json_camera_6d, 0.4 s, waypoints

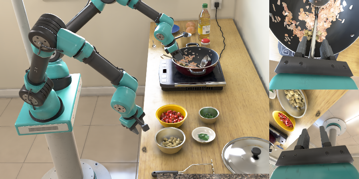R 13 162 1415, 31 63 71, -63 70 -34, 32. L 263 -199 1942, 56 66 51, 2 60 -80, 40. Camera 1098, -8 -83 -55
{"right": {"position": [0.013, 0.162, 1.415], "rotation": [0.710, 0.342, -0.615, -0.631, 0.697, -0.341], "gripper": 0.032}, "left": {"position": [0.263, -0.199, 1.942], "rotation": [0.828, -0.457, -0.324, 0.019, 0.601, -0.799], "gripper": 0.040}}

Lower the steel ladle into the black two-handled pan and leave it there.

{"right": {"position": [0.013, 0.162, 1.415], "rotation": [0.710, 0.342, -0.615, -0.631, 0.697, -0.341], "gripper": 0.032}, "left": {"position": [0.177, -0.261, 1.896], "rotation": [0.828, -0.457, -0.324, 0.019, 0.600, -0.799], "gripper": 0.040}}
